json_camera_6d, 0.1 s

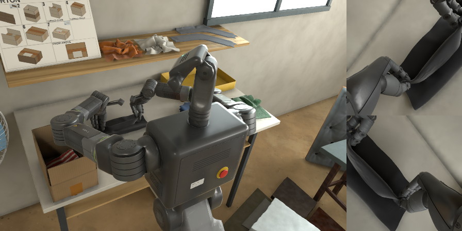R -194 8 1587, 4 87 49, -73 -31 60, 0, tips 14 35 125, 22 48 125, 4 49 126, -13 48 121, -27 50 109. L -361 59 1491, -5 90 44, 30 43 -85, 0, tips 15 -38 125, 22 -52 126, 3 -53 125, -12 -47 122, -28 -50 109. Base. Camera 1805, 10 -80 -60
{"right": {"position": [-0.194, 0.008, 1.587], "rotation": [-0.678, 0.384, -0.627, -0.734, -0.312, 0.603], "gripper": 0.000, "thumb": [0.014, 0.035, 0.125], "index": [0.022, 0.048, 0.125], "middle": [0.004, 0.049, 0.126], "ring": [-0.013, 0.048, 0.121], "little": [-0.027, 0.050, 0.109]}, "left": {"position": [-0.361, 0.059, 1.491], "rotation": [0.951, -0.092, 0.293, 0.304, 0.434, -0.848], "gripper": 0.000, "thumb": [0.015, -0.038, 0.125], "index": [0.022, -0.052, 0.126], "middle": [0.003, -0.053, 0.125], "ring": [-0.012, -0.047, 0.122], "little": [-0.028, -0.050, 0.109]}, "base": [0.000, 0.000, 0.000]}

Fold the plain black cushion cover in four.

{"right": {"position": [-0.193, 0.008, 1.587], "rotation": [-0.678, 0.384, -0.627, -0.734, -0.311, 0.604], "gripper": 0.020, "thumb": [0.015, 0.025, 0.124], "index": [0.022, 0.068, 0.126], "middle": [0.004, 0.066, 0.126], "ring": [-0.013, 0.070, 0.123], "little": [-0.029, 0.071, 0.110]}, "left": {"position": [-0.361, 0.059, 1.490], "rotation": [0.951, -0.092, 0.294, 0.304, 0.434, -0.848], "gripper": 0.024, "thumb": [0.015, -0.025, 0.124], "index": [0.021, -0.070, 0.126], "middle": [0.004, -0.070, 0.125], "ring": [-0.014, -0.072, 0.124], "little": [-0.030, -0.070, 0.111]}, "base": [0.000, 0.000, 0.000]}
